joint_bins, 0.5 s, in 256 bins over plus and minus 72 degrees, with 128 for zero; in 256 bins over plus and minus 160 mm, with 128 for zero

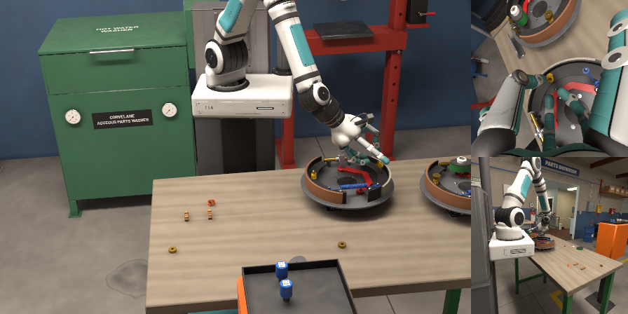R joints -42 24 124 82 33 51, 362 453 137, -8 66 -75, 12 -74 -67, 29, tips 0 -23 146, 112 -37 129, 13 18 147, -14 18 147, -113 -36 129. Torso joints 722. Base. Camera 1966 267 1006, -87 -11 -48, -11 99 -4

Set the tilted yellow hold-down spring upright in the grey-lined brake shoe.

128 129 128 129 128 128 48 128 128 128 128 128 128 128 128 128 128 128 128 128 128 128 128 128 128 128
